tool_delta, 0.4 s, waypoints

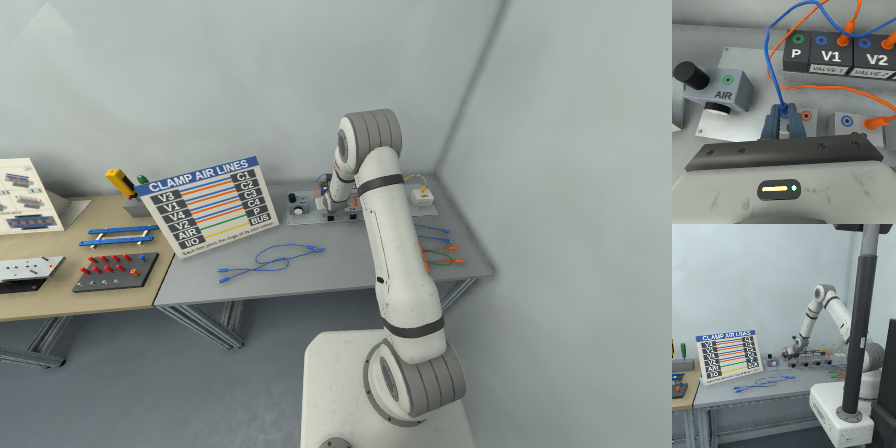R -44 681 703, -21 72 67, 95 0 30, 11. Base. Camera 755, 0 76 65, 100 0 0

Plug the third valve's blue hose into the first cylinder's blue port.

R489500510500500500489
